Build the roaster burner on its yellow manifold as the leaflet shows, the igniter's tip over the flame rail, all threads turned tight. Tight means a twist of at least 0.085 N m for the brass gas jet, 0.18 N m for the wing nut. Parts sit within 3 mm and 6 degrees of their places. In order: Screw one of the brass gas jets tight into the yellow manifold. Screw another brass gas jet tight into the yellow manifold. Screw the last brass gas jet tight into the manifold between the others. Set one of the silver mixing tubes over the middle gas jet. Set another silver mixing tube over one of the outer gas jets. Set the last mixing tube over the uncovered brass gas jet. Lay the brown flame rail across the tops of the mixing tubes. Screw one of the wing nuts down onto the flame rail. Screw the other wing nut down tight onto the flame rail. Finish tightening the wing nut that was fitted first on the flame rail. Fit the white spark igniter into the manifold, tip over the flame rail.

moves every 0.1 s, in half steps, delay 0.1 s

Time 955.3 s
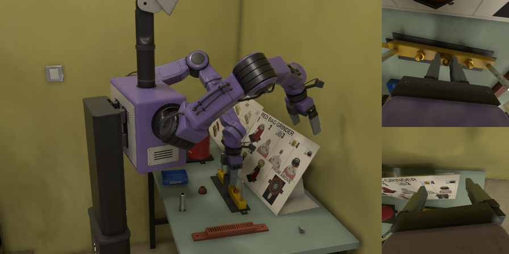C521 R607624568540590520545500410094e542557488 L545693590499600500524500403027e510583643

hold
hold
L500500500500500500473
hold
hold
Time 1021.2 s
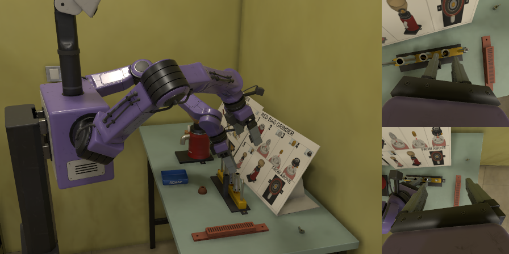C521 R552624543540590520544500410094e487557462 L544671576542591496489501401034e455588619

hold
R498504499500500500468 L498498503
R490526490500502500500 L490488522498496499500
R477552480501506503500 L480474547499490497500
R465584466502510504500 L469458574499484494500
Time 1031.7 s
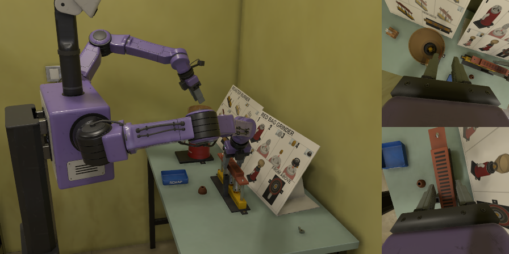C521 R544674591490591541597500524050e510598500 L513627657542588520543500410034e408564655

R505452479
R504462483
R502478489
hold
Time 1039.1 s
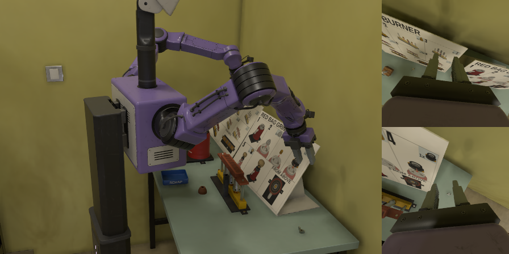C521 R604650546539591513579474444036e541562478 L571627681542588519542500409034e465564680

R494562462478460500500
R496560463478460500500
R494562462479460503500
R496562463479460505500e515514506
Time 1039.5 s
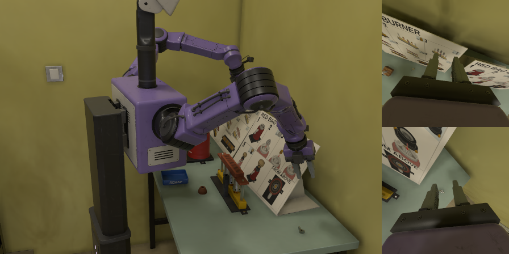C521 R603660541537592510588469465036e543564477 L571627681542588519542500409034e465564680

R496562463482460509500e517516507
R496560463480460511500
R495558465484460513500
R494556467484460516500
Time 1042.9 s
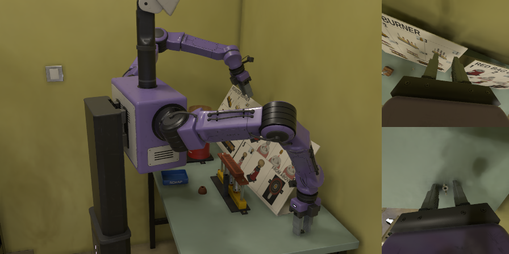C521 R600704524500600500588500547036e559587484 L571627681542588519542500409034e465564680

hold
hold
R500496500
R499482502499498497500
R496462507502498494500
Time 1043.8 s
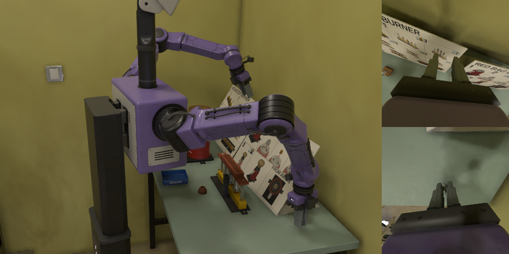C521 R598696527508600502587492548013e556580482 L571627681542588519542500409034e465564680

R428434574509490472500
R422436575507490478500
R419436573505490489500
R414438570502490497500
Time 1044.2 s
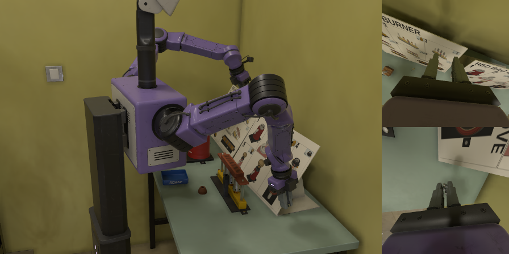C521 R585683541526596509580473553013e549566485 L571627681542588519542500409034e465565680

R410440569498490506500
R406442567494490515500
R401444564490490522500
R401446556488490528500
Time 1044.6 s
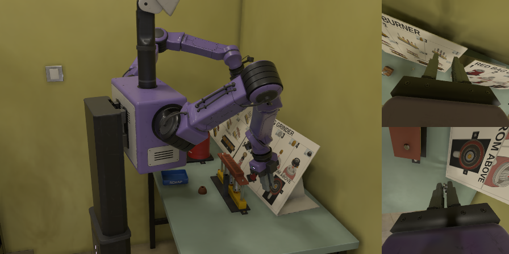C521 R569673552523597509578476558013e546560490 L571627681542588519542500409034e465564680

R408454546487490530500
R423464535487490530500
R445482523489492527500
R467496514491494520500
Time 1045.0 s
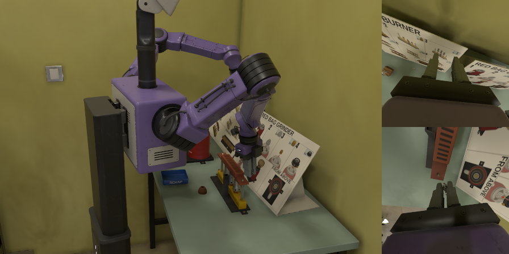C521 R555665560507600502577493564013e546558494 L571627681542588519542500409034e465564680

R483504508
hold
hold
hold
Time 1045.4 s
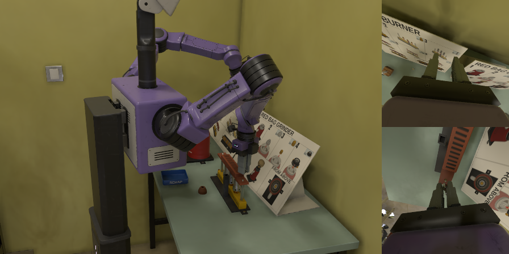C521 R552666561500600499576500565013e547559495 L571627681542588519542500409034e465564680

R498498499
hold
hold
hold
hold
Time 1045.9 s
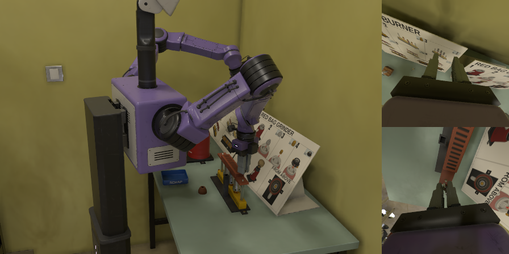C521 R551665561500600500576500565013e547559495 L571627681542588519542500409034e465565680

R500510500
R500522500502500501500
R500530500
R502532501
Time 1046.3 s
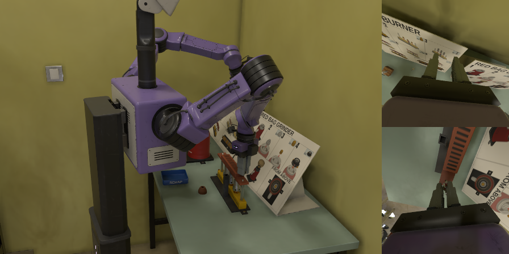C521 R551668561499600500576500565013e549560496 L571627681542588519542500409034e465565680

R502528501
R500524500
R500518500
R500512500
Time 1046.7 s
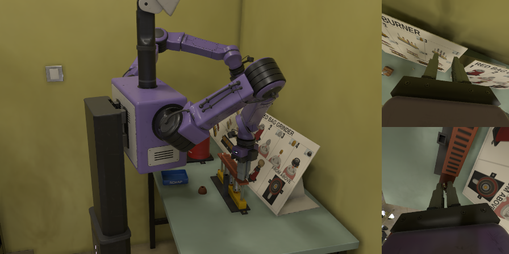C521 R552673561499600500576500565013e551562498 L571627681542588519542500409034e465565680

R500508500
hold
R498502499
hold
hold
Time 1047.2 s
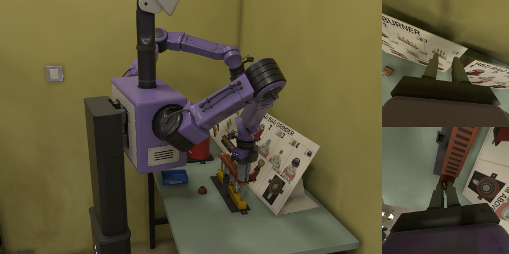C521 R552673561500600500576500565013e551562499 L571627681542588519542500409034e465564680

R498502499500544500500
R498502499500588500500e497492508
R498502499500624500500
R498502499500632500500
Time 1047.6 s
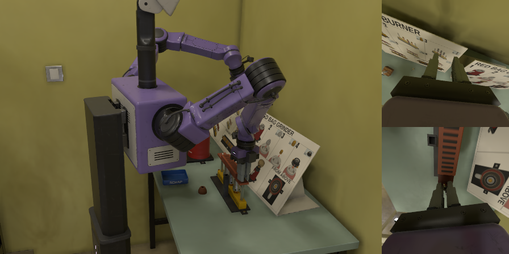C521 R552673561500600501595500532013e551561500 L571627681542588519542500409034e465564680

R498502499500634500500
R498502499500634500500e494490513
R498502499499636502500
R498502499499636502500
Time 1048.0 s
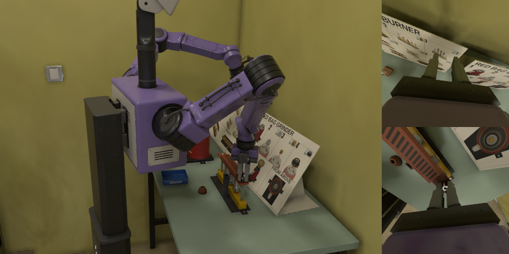C521 R552673561500600501590500456013e550560501 L571627681542588519542500409034e465564680

R498502499499636502500
R498502499499634502500e490486518
R498502499499634502500
R498502499499634502500
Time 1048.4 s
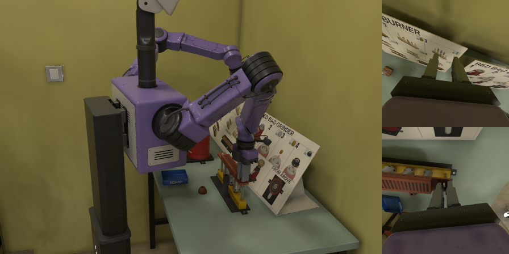C521 R552673561500600501533501406013e548558503 L571627681542588519542500409034e465564680

R498502499497636501500
R498502499497636501500
R498502499499636502500e484482523
R498502499500634500500
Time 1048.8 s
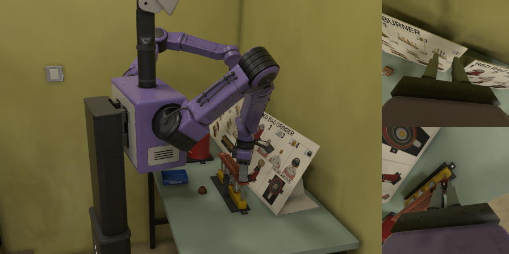C521 R552674561500600501456500410013e547555506 L571627681542588519542500409034e465564680

R498500499500634500500
R498500499497634501500
R498500499499634502500
R498500499499628502500
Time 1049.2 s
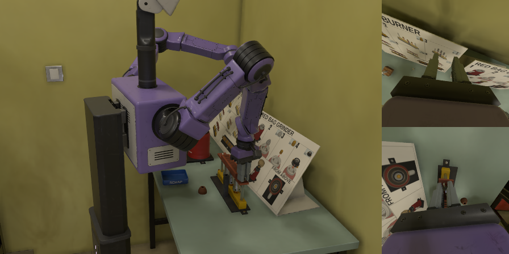C521 R552674561500600501405500468013e543552510 L571627681542588519542500409034e465564680

R498500499500590500500
R498500499500548500500
hold
hold
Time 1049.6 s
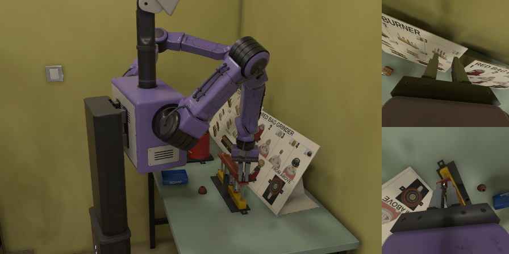C521 R552674561500600501400500507013e541550513 L571627681542588519542500409034e465564680

hold
R498500499499500502516
Re497498508
hold
hold
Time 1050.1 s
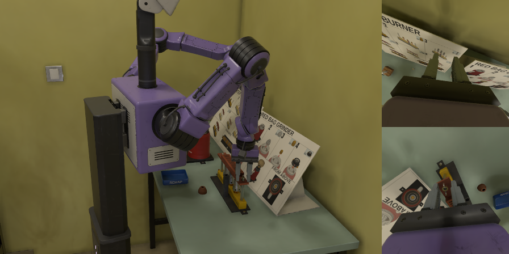C521 R551674561499600500400499507029e541550514 L571627681542588519542500409034e465564680

R502498501500498500500
R500482500500484500500
R500468500501464498500
R498470499501426498500
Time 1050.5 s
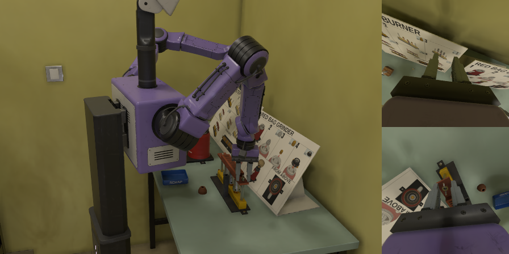C521 R552672561499600500400499503029e540550511 L571627681542588519542500409034e465564680

R500482500500392500500
R498496499500368500500
R502500501500360500500
R502500501500358500500e520520475
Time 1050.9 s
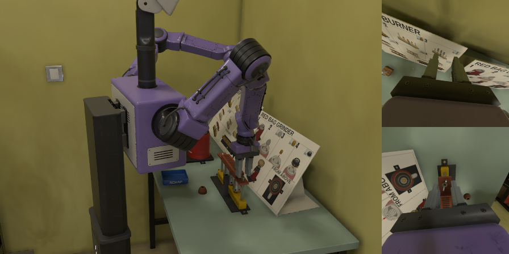C521 R551669561500600500411500454029e542552506 L570627681543588519542500409034e465564680

R500500500500358500500
R498500499500358500500
R498500499500358500500
R500500500500358500500e510514485
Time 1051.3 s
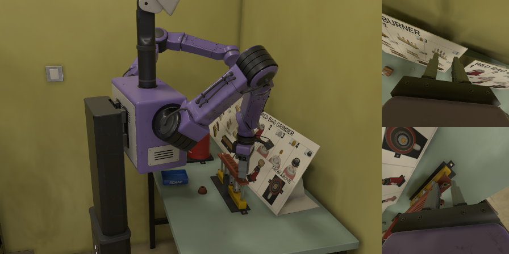C521 R552669561500600500475500403029e546555502 L571627681542588519542500409034e465564680

R502500501503358499500
R500500500502358501500
R500500500500358500500
R498500499500358500500e508510491
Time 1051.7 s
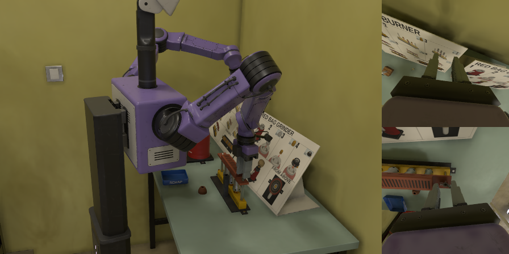C521 R552669561499600500563501423029e548559498 L571627681542588519542500409034e465564680

R500500500501358498500
R500500500502358501500
R500500500500358500500
R500500500500358500500e504508493
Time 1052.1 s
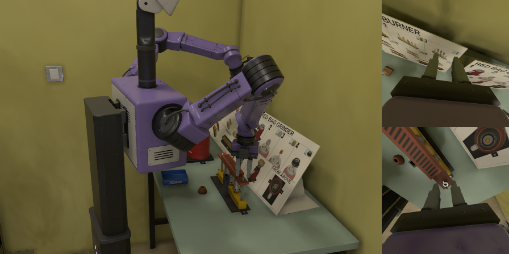C521 R552669561500600500599500485029e549560497 L571627681542588519542500409034e465564680

R500500500500358500500
R500500500502358501500
R500500500502358501500
R500500500500358500500e503504495
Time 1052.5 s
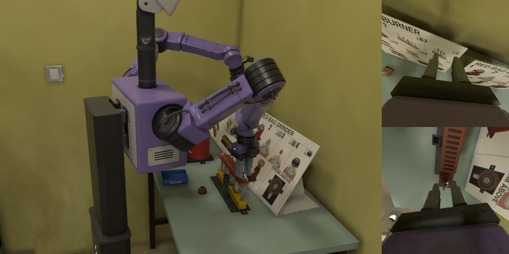C521 R552669561500600500571500571029e550562495 L571627681542588519542500409034e465564680

R500500500500358500500
R500500500500358500500
R500500500500358500500
R500500500500356500500e501502498
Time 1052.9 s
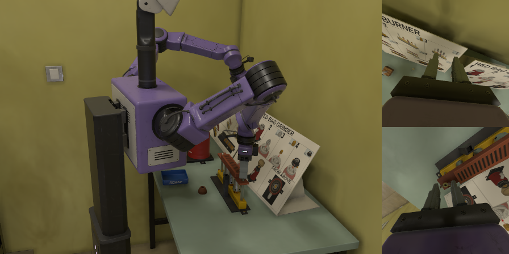C521 R552669561500600500505500600029e551563495 L571627681542588519542500409034e465564680

R498502499500362500500
R498516499500388500500
R498530499500420500500
R500530500500456500500
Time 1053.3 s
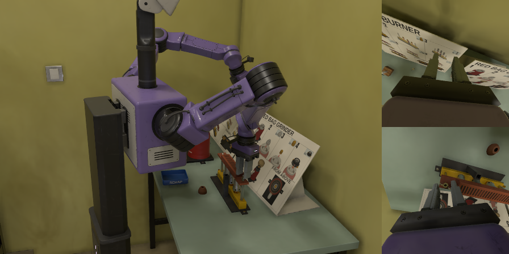C521 R551670561500600500428500569029e552565495 L571627681542588519542500409034e465564680

hold
hold
hold
hold
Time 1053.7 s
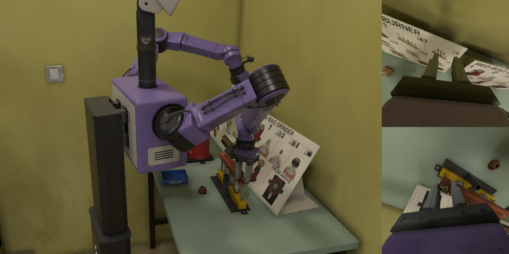C521 R552674561500600500419500559029e553566496 L571627681542588519542500409034e465564680

R500500500500500500471
hold
hold
hold
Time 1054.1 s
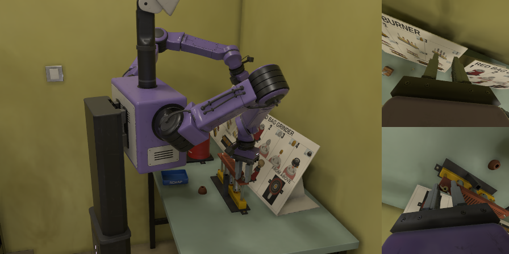C521 R552674561500600500419500559029e553566496 L571627681542588519542500409034e465564680

hold
hold
hold
hold
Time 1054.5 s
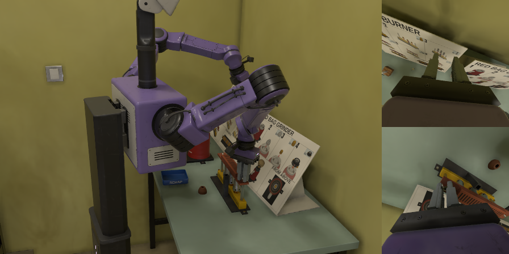C521 R552674561500600500419500559012e553566496 L571627681542588519542500409034e465564680

R498500499500526500500
R498500499500568500500
R498500499500610500500e498496503
R498500499500632500500
R498500499500638500500
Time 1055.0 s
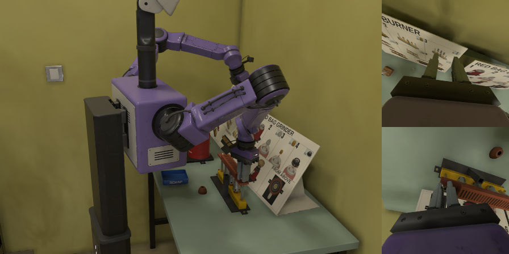C521 R552674561500600500449500586012e553565496 L571627681542588519542500409034e465564680

R498500499500638500500
R498500499499638502500
R498500499499638502500e499496504
R498500499499640502500
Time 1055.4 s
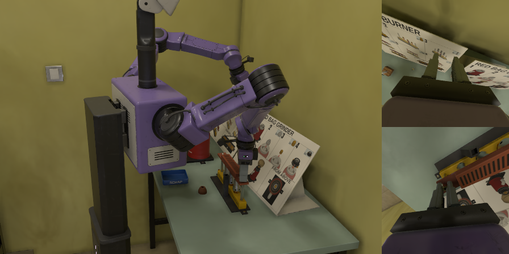C521 R552674561500600501527500596012e553565496 L571627681542588519542500409034e465564680

R498500499500640500500
R498500499500640500500
R498500499499640502500
R498500499499640502500e498496503
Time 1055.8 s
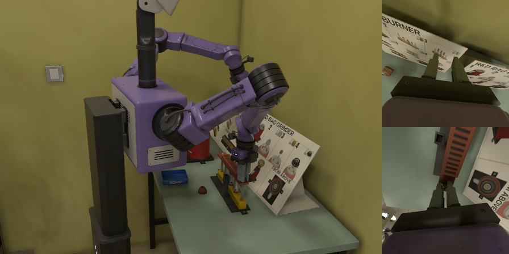C521 R552674562500600501589500545012e553565497 L571627681542588519542500409034e465564680

R498500499499640502500
R498500499499638502500
R498498499499638502500
R498498499499638502500
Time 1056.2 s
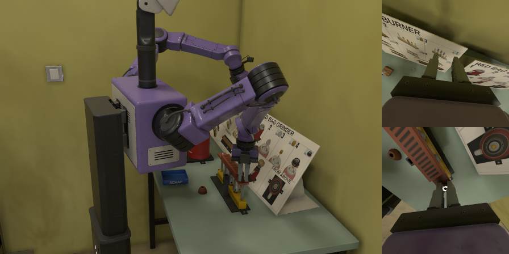C521 R552674562500600501594500466012e552564497 L571627681542588519542500409034e465564680

R498498499499640502500e497494505
R498498499499640502500
R498498499499640502500
R498498499499640502500
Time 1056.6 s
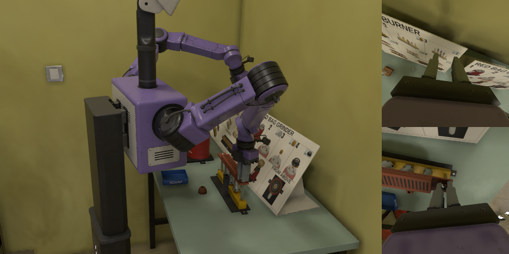C521 R552674561500600501540500408012e552563498 L571627681542588519542500409034e465564680

R498498499499640502500
R498498499500640500500
R498498499500638500500e496492507
R498498499499638502500
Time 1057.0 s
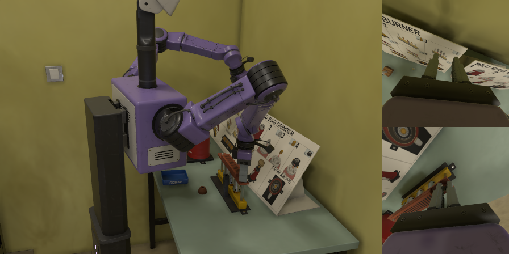C521 R552674561500600501460501408012e552563498 L571627681542588519542500409034e465564680

R498498499499638502500
R498498499499622502500
R498498499500588500500
R498498499500558500500
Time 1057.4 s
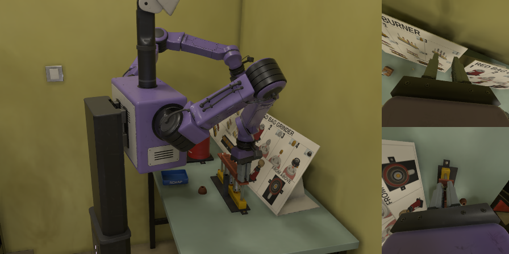C521 R552674561500600500408500462012e551562499 L571627681542588519542500409034e465564680

R498498499500540500500
R498498499499534502500
R498498499499532502500e497494505
R498498499499532502500
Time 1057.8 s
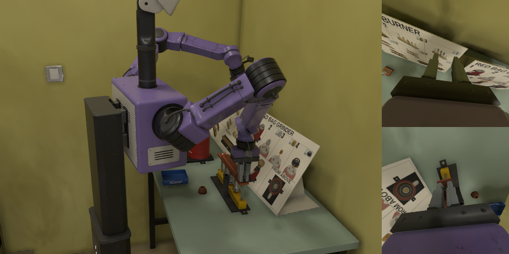C521 R552674561500600500401500487012e551562499 L571627681542588519542500409034e465564680

R490500500498530503500e470456552
R496498499499530502500e435420596
R497498501500522500500e433424595
R498498499
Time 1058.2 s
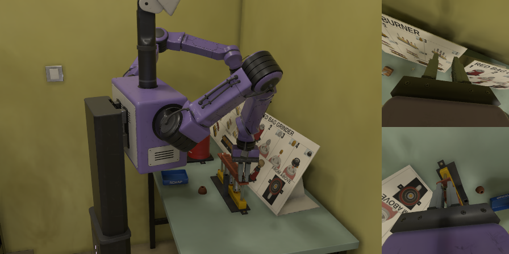C521 R552674561499600501400499504012e544552511 L571627680542589520542500409034e465564680

hold
hold
hold
R498498499500498500517
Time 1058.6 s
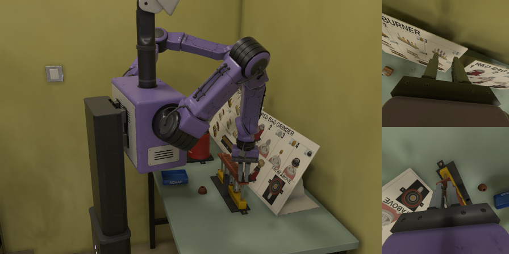C521 R552674561500600500400500508012e542551513 L571627681542588519542500409034e465564680

hold
hold
hold
R502494501500496500500
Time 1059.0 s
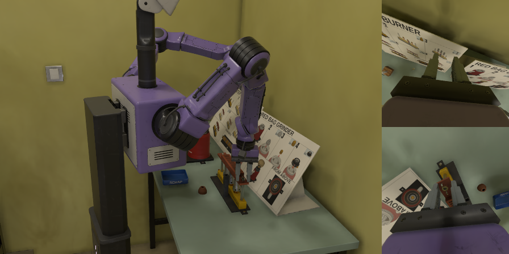C521 R551674561500600500400500507029e542551513 L570627681543588519542500409034e465564680

R502480501500482500500
R500468500500458500500
R498472499500418500500
R498484499500386500500e511512466
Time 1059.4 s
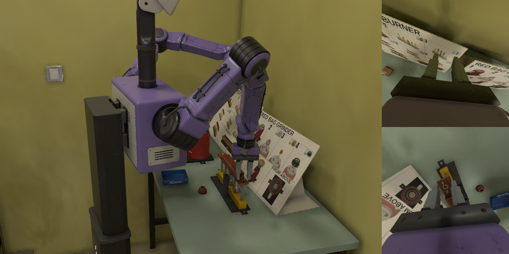C521 R552670561500600500400500493029e541550508 L571627681542588519542500409034e465564680

R500496500500366500500e518518474
R502500501500360500500
R502502501500358500500
R500500500500358500500
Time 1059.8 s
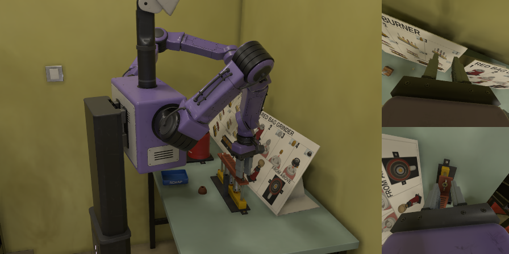C521 R552669561500600500433500426029e545554503 L571627681542588519542500409034e465564680

R498500499501358498500e513518480
R498500499503358499500
R498500499500358500500
R500500500500358500500e509514487
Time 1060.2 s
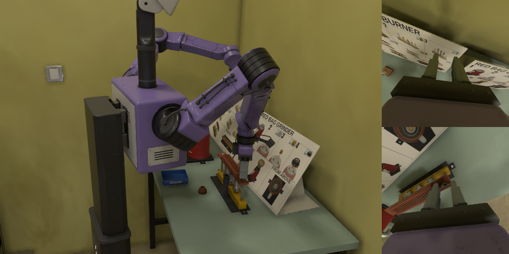C521 R552669561500600500500500400029e546556501 L571627681542588519542500409034e465564680

R500500500500358500500
R500500500502358501500
R500500500500358500500
R500500500500358500500e507510493
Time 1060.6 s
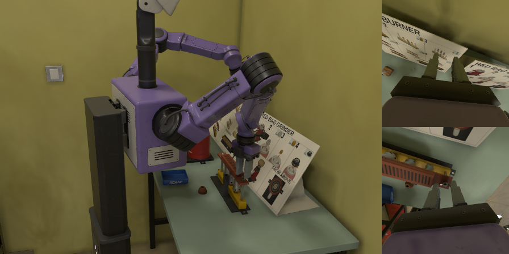C521 R552669561500600500581500441029e549560497 L571627681542588519542500409034e465564680

R500500500500358500500
R500500500500358500500
R499500502502358501500
R500500500502356501500e504506493
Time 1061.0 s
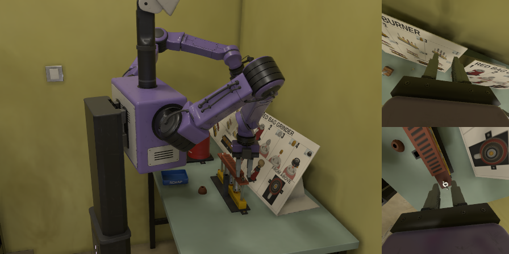C521 R552669561500600500598500520029e550561496 L571627681542588519542500409034e465564680

R500500500502356501500
R500500500500358500500
R500500500500358500500
R500498500500358500500
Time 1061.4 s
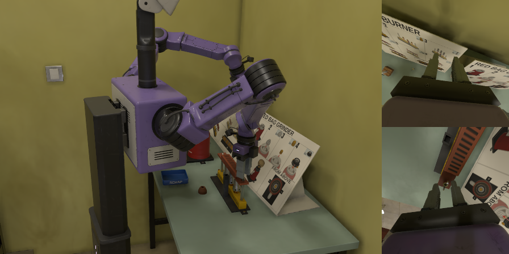C521 R552669561500600500551500586029e551563495 L571627681542588519542500409034e465564680

R500498500500358500500e501504496
R498500499500358500500
R498500499500358500500
R500506500500366500500
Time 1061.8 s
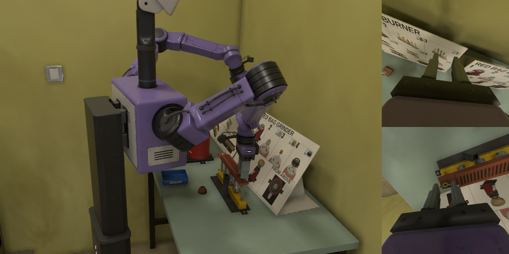C521 R552669561500600500470500595029e551564494 L571627681542588519542500409034e465564680

R500522500500394500500
R500534500500428500500e514510519
R500530500500462500500
hold
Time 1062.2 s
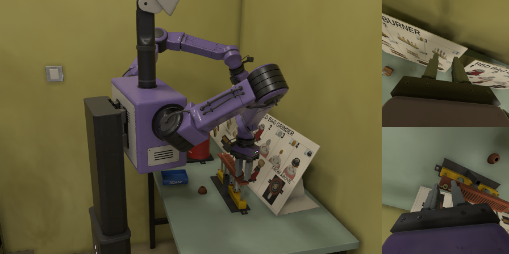C521 R551672561500600500423500564029e552565495 L571627681542588519542500409034e465564680

hold
hold
R498500499500502500471
hold
